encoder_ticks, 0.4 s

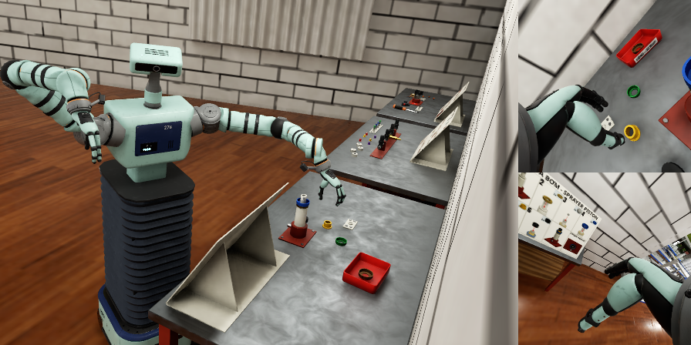R joints 26 134 2 113 140 -69 49, 420 -337 352, 0 0 -100, 100 0 0, 81, tips 13 -10 103, 18 89 104, 3 90 105. L joints 64 74 -47 80 83 -80 70, 618 454 121, 0 0 -100, -91 -42 0, 54, tips 13 -6 105, 18 -73 106, 4 -73 106. Torso joints 231. Base. Camera 1616 -657 850, -72 56 -40, 57 81 10
2347,3575,2076,3330,3642,1258,2606,81,13,-10,103,18,89,104,3,90,105,2771,2894,1514,2953,2989,1138,2845,54,13,-6,105,18,-73,106,4,-73,106,231,0,0,2048

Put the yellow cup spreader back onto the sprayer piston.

2349,3575,2075,3330,3642,1257,2607,81,13,-10,103,18,89,104,3,90,105,2702,2874,1515,2911,2938,1255,2761,55,12,-5,105,18,-72,106,4,-73,106,231,0,0,2048
